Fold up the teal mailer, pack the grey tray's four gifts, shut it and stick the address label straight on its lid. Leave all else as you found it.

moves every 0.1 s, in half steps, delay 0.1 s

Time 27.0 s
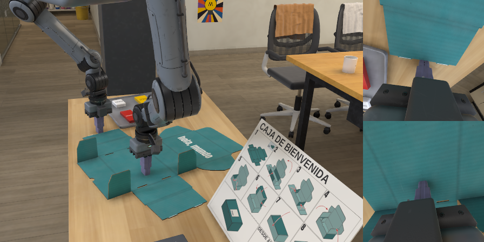C525 R474676529496600505582500557000e499577451 L421676605497600504418500443000e373551591

L511494484
L505494492492502495500
L499498503490502492500
L498504504
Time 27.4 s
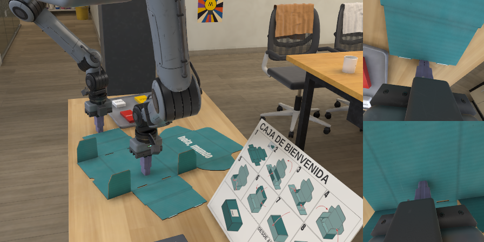C525 R474676529496600505582500557000e499577451 L421676605497600503418500443000e372550592

L498508501496500498500
L503506493495500499500
L508504486493500497500
L511504484495500496500
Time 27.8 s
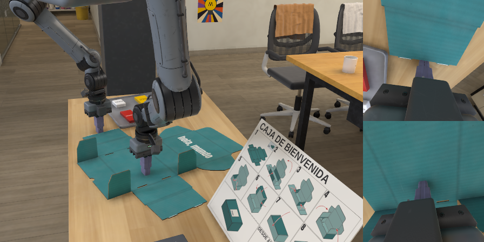C525 R474676529496600506582500557000e499577451 L421677605500600499418500443000e372550592

L510502482
L510500482492500495500
L510496482489500493500
L510492482485502490500
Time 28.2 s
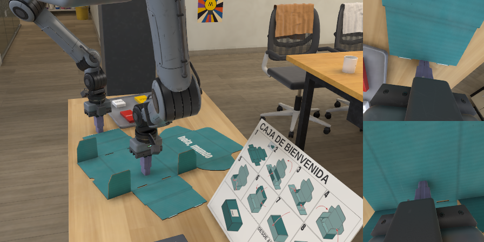C525 R474676529497600505582500557000e499577451 L421676605501600498418500443000e372550592

L510488482483502487500
L512482481484500489500
L513476478486500492500
L517470473485502490500
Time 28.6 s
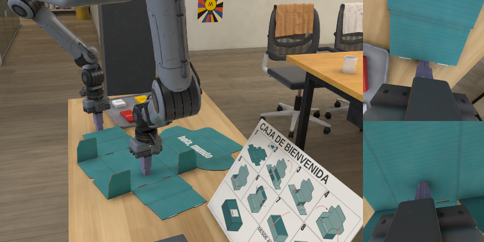C525 R474676529497600505582500557000e499577451 L421673605507599489418500443000e371548593

L522466468483502487500e488480512
L528466457479500485500
L534468449475500482500
L537470442476500484500
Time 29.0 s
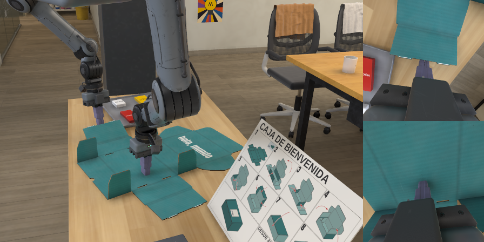C525 R474676529497600505582500557000e499577451 L424666601514597479418500443000e368543596

L534468449481500488500
L530468453486500492500
L530468453491500494500
L533472450492500495500
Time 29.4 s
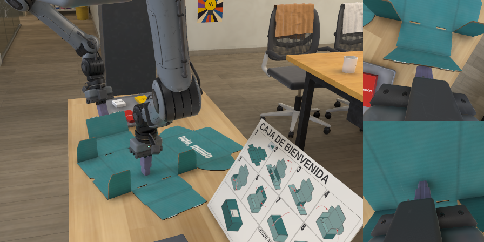C525 R474676529496600506582500557000e499577451 L432659590523591466418500443000e366542596

L531474455
L531478455
L531482455503500501500
L531488455504500502500
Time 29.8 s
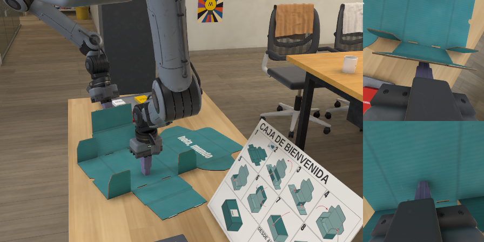C525 R474676529496600506582500557000e499577451 L439653579525590463418499443000e366543595

L530494453508500505500
L530498456511500507500
L527500460512500509500
L515500479
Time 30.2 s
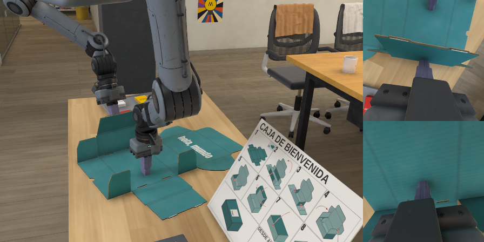C525 R474676529496600506582500557000e499577451 L446652569522592468418500443000e368547592

L504500495
hold
hold
L482498525503500501500
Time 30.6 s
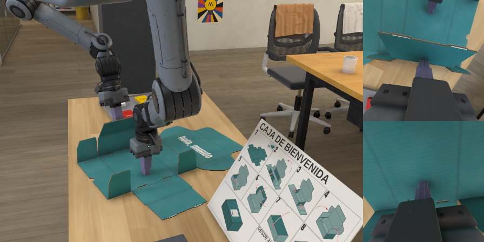C525 R474676529496600506582500557000e499577451 L448652566519594471418500443000e370549591

R498518504 L465492550505500504500
R498504504 L453488569508500505500
R498490504 L451484574510500505500
R498474504 L449476573512500509500
